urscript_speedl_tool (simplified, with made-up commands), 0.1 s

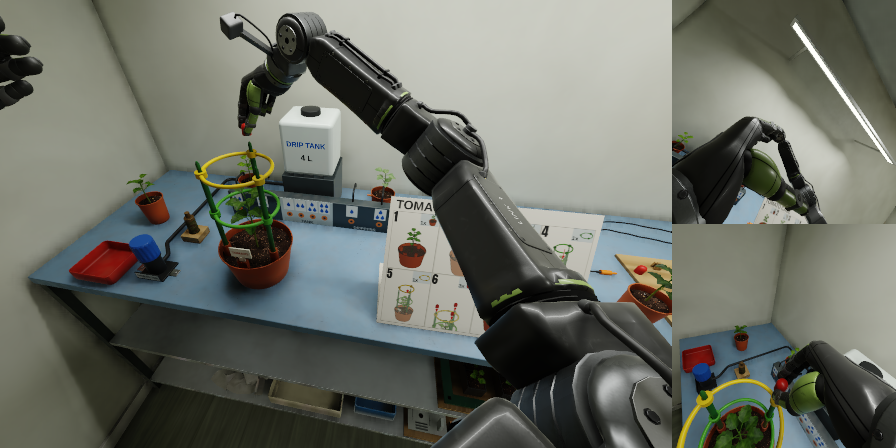R -193 215 583, -40 91 -12, -48 -9 87, 15, tips 14 32 125, 18 63 127, 3 61 127, -10 40 66, -22 39 60. L -253 42 203, 98 -7 19, 20 34 -92, 96, tips 15 12 123, 21 -106 124, 4 -106 125, -13 -107 122, -28 -104 102. Base. Head -30 40. Camera 1422, 0 64 77, 100 0 0

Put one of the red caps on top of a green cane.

right: speedl(in_tool([-0.018, -0.004, 0.029, -0.26, -0.16, -0.13]), a=5)
right: rq_move(255)
right: set_thumb([0.000, 0.000, 0.000])
right: set_index([0.000, 0.000, 0.000])
right: set_middle([0.000, 0.000, 0.000])
right: set_ring([0.000, 0.000, 0.000])
right: set_little([0.000, 0.000, 0.000])
left: speedl(in_tool([0.000, 0.000, 0.000, 0.00, 0.00, 0.00]), a=5)
left: rq_move(0)
left: set_thumb([0.000, 0.000, 0.000])
left: set_index([0.000, 0.000, 0.000])
left: set_middle([0.000, 0.000, 0.000])
left: set_ring([0.000, 0.000, 0.000])
left: set_little([0.000, 0.000, 0.000])
set_base([0.000, 0.000, 0.00])
set_head([0.00, 0.00])
